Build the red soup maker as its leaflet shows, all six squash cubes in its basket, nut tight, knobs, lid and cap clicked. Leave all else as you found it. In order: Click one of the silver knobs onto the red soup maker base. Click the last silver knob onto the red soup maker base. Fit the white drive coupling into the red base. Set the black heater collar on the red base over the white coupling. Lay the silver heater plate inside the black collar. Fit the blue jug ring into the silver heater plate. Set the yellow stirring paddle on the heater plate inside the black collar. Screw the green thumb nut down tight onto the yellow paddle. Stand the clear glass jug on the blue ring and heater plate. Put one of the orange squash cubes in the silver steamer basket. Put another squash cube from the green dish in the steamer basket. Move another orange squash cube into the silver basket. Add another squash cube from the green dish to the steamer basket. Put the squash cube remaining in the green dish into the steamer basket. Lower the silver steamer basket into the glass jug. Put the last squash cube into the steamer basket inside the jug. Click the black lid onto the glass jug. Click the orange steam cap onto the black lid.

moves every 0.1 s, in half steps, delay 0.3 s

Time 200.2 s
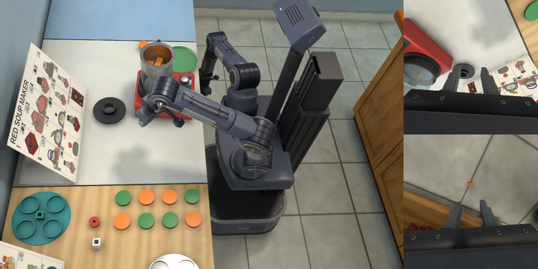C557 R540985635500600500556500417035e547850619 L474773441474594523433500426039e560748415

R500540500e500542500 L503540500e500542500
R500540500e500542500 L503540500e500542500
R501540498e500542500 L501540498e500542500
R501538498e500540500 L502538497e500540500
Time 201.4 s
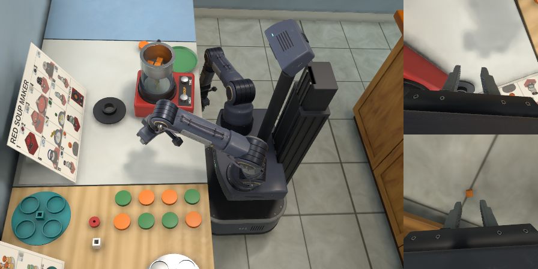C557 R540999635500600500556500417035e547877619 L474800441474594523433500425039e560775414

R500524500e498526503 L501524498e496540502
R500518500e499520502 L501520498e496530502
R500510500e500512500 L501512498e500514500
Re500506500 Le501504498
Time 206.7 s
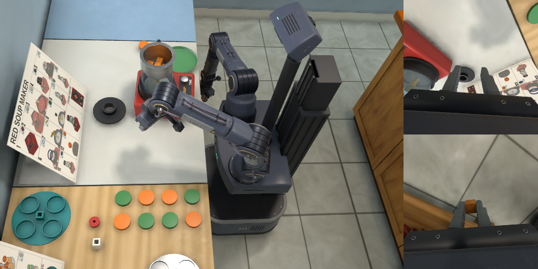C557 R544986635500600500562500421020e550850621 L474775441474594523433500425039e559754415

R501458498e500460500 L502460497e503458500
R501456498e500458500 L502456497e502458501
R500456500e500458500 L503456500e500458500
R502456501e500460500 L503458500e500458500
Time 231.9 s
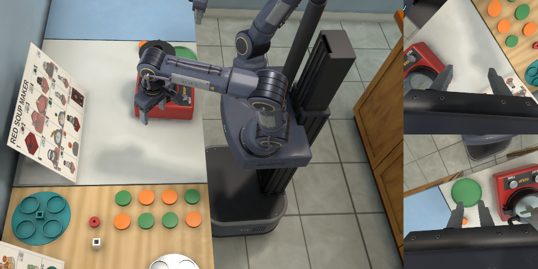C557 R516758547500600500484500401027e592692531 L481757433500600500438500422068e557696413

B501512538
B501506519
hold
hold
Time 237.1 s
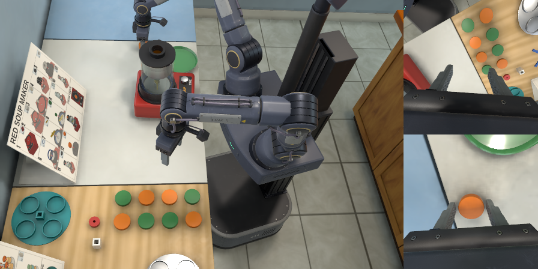C557 R461823576500600500497500400051e526720578 L496757402500600500455500411068e574696398

R501498498500500500490
hold
hold
R503498500
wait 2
R503474500
R502446497
R503416492
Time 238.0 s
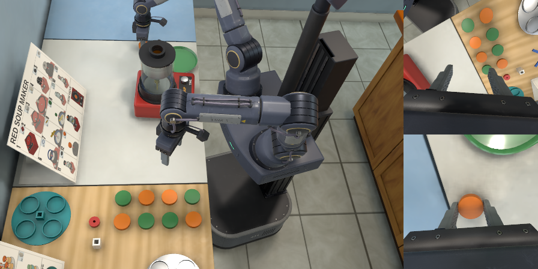C557 R461823576500600500497500400047e526720579 L496758402500600500455500411068e574696398

R504402488
R507392480
R510394470e534460468
R512392461e535462466
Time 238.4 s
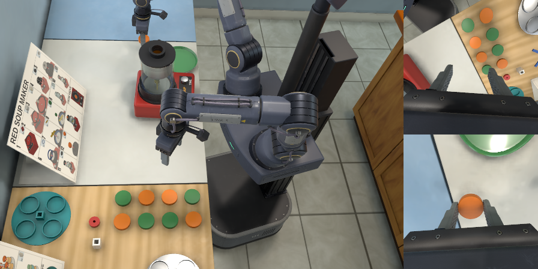C557 R461807575500600500497500400047e531712574 L496757402500600500455500411068e574696398

R514398455500500500500
R515404444
R517408435
R519416432
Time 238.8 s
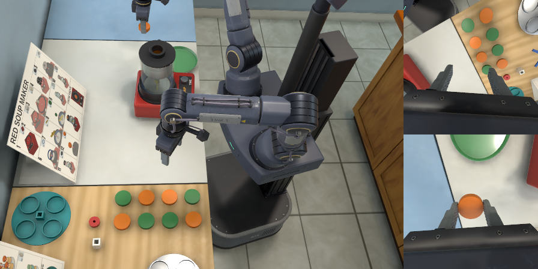C557 R463785567500600500497500400047e538704566 L496758402500600500455500411068e574696398

R521418426
R523424420
R523432417
R522436414
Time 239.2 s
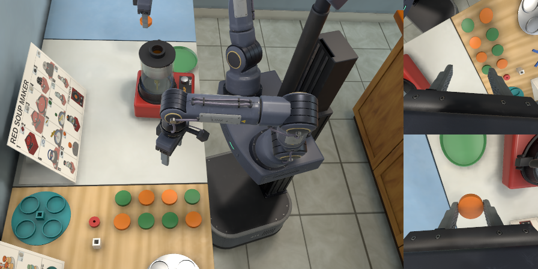C557 R466769555500600500497500400047e543699559 L496758402500600500455500411068e574696398

R524436408
R525440406
R526444409
R524446408
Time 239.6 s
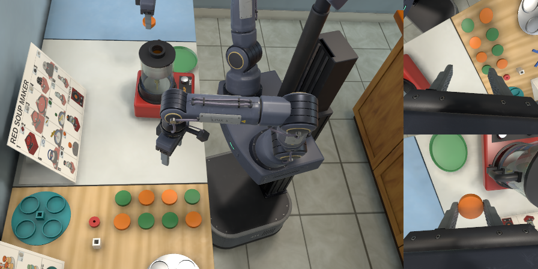C557 R471754537500600500497500400047e547696554 L496758402500600500455500411068e574696398

R525450406e456514509
R524458408
R523470417
R517492440
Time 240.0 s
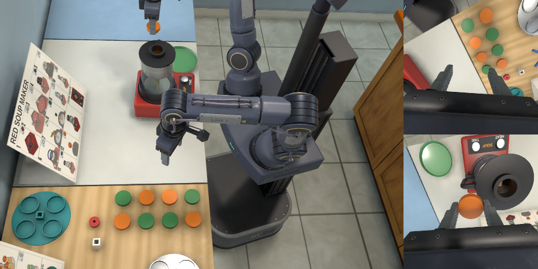C557 R476742517500600500497500400047e545696554 L496758401500600500455500411068e574696398

R512508464
R506510485
hold
R503500500
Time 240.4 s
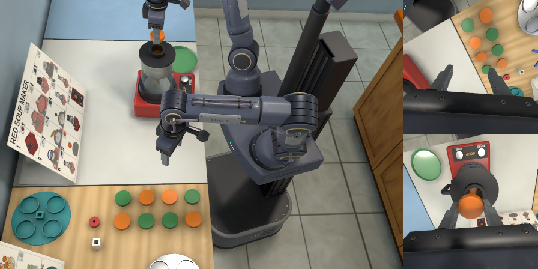C557 R480738501500600500497500400047e535699554 L496758401500600500455500411068e574696398

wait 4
R503500502
hold
hold
hold
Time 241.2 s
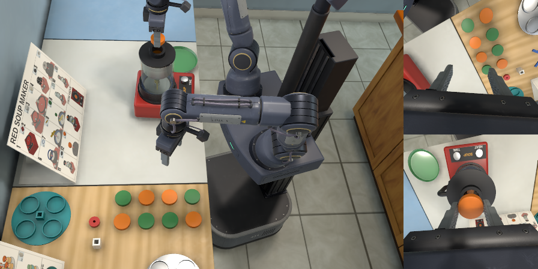C557 R480739500500600500497500400047e535699553 L496758401500600500455500411068e574696398

R501514498
R500530497
R498532499
R500526500
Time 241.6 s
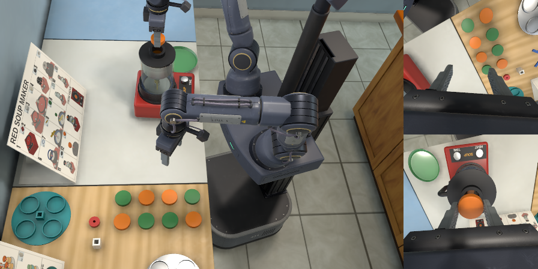C557 R480739500500600500497500400047e535699553 L496758401500600500455500411068e574696398

R502520501
R503516500
hold
hold
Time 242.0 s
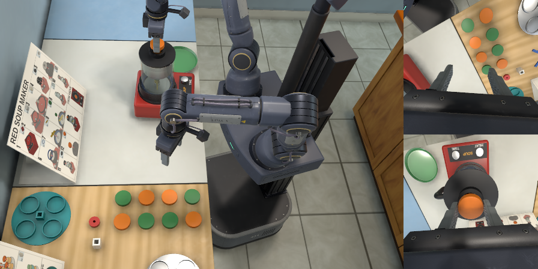C557 R480746500500600500497500400047e535699554 L496758401500600500455500411068e574696398

R502498501
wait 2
R504506501
R504512501
R502514501
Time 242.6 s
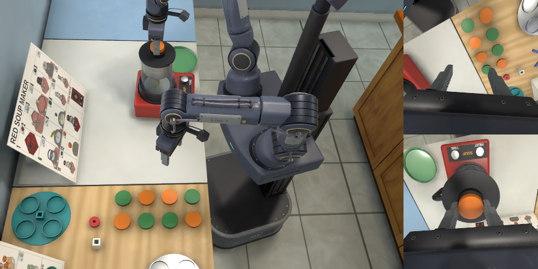C557 R480748500500600500497500400047e535699554 L496758401500600500455500411068e574696398

R502518501
R502518501
hold
hold
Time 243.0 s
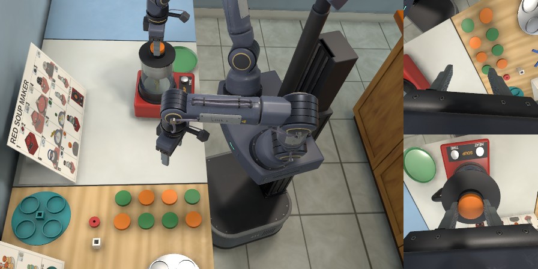C557 R480749500499600500497500400047e536698554 L496757401500600500455500411068e574696398

hold
R503506502
R503498502
R503496502
hold
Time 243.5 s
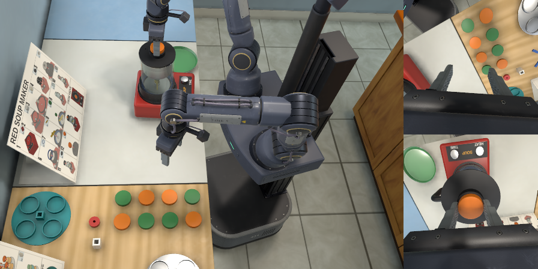C557 R480749500499600500497500400047e536698554 L496758401500600500455500411068e574696398

hold
hold
R503496500500500500511
hold
hold
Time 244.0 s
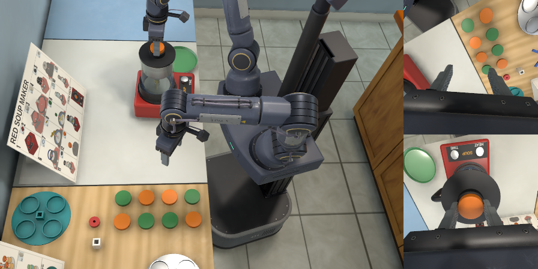C557 R480749500500600499497499400047e536698554 L496757401500600500455500411068e574696398

hold
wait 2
R502496501
R502478501e490504503
R506460502500500500523e489504502
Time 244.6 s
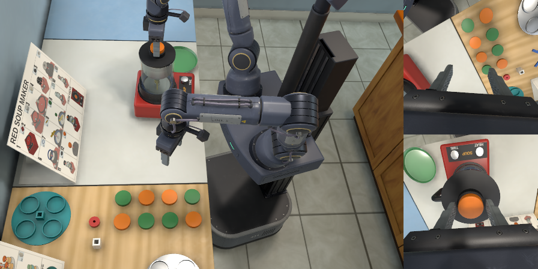C557 R480748500500600500497500400058e536698554 L496757401500600500455500411068e574696398

R516450505e507496498
R536448509
R562460517
R583482523
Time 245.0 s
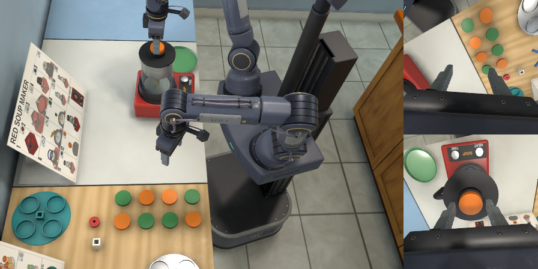C557 R480744500500600500497500400058e535699554 L496758401500600500455500411068e574696398

R594498525
R595508524
R592508524
R583506523
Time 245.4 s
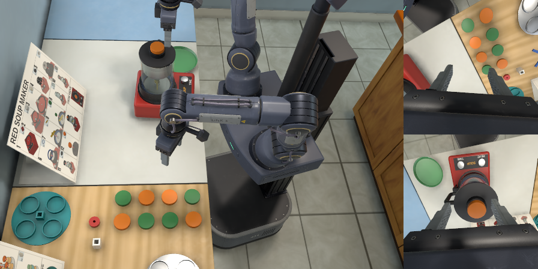C557 R492737503500600500497499400081e553693551 L496758402500600500455500411068e574696398

R564502518
R543500512
R524500508
hold
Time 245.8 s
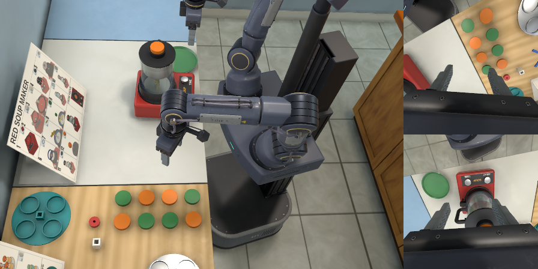C557 R510738508499600499497499400081e582692539 L496758401500600500455500411068e574696398

hold
hold
hold
hold
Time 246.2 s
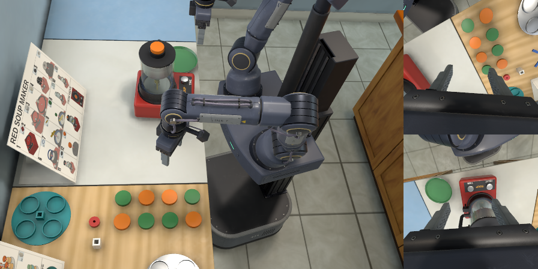C557 R516738510500600499497499400081e588694538 L496758401500600500455500411068e574696398

hold
hold
hold
hold
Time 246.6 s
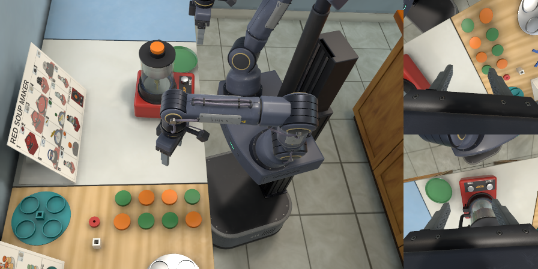C557 R516738510500600500497500400081e588694538 L496758401500600500455500411068e574696398

hold
hold
hold
hold
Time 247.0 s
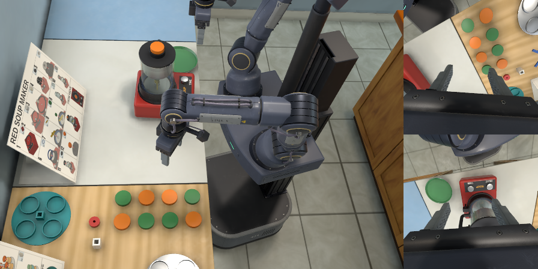C557 R516738510500600500497500400081e588694538 L496758401500600500455500411068e574696398

done
